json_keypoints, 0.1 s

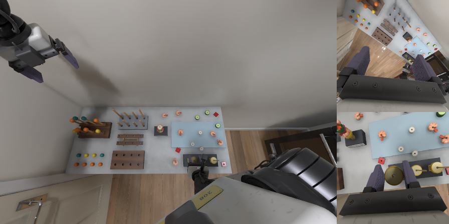R 134 -153 200, 58 -33 -74, -50 -87 0, 41. L 593 134 637, 0 0 -100, 0 -100 0, 94. Base. Head -30 69. Camera 208 -28 926, 31 -18 -93, -50 -86 0
{"right": {"points": [64.4, -112.8, 288.5, 149.6, -126.2, 199.6, 119.0, -179.5, 199.6]}, "left": {"points": [592.8, 133.7, 756.8, 592.8, 76.6, 636.8, 592.8, 190.6, 636.8]}, "base": [0.0, 0.0, 0.000], "head": [-0.526, 1.200]}

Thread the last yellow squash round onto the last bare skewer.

{"right": {"points": [65.0, -112.3, 284.9, 149.4, -127.0, 195.9, 120.2, -178.0, 196.0]}, "base": [-0.2, 0.1, 0.000]}
